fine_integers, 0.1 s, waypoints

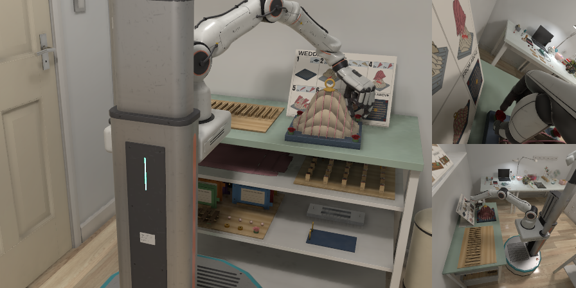R 660 -495 821, 1 -4 -100, -25 -97 4, 12, tips 21 42 177, 22 89 178, 9 62 94, -14 60 84, -31 57 76. Base. Camera -1278 -541 1372, 89 29 -35, 32 -95 2
66005,-49537,82142,30781,-3886,240,1205,2123,4227,17660,2161,8901,17809,942,6224,9446,-1444,5969,8358,-3086,5736,7605,0,0,0

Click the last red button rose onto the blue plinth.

66005,-49537,81742,30781,-3887,241,0,2154,4782,17541,2197,8537,17669,928,6218,9426,-1463,5992,8330,-2995,5742,7687,2,14,4
